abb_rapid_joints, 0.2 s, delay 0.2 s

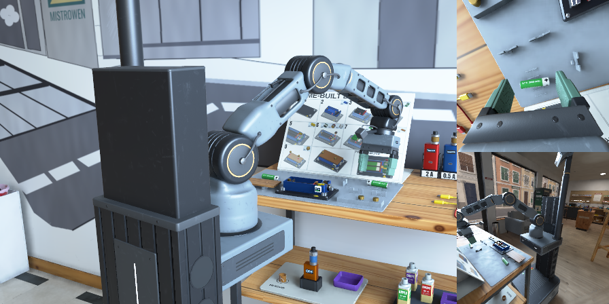R joints 14 50 65 -3 80 -12, 572 -141 911, -28 1 -96, 3 100 1, 76. Torso joints 468. Base. Camera -756 -711 1281, 74 64 -21, 65 -76 -3
MoveAbsJ [14.3,50.2,65.5,-3.3,80.2,-11.9], vmax, fine, tool0;
g_MoveTo 76.2;
Set_torso [468.4];
Set_base [0.0,0.0,0.0];

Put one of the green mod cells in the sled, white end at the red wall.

MoveAbsJ [14.2,51.4,65.8,-3.3,78.4,-11.7], vmax, fine, tool0;
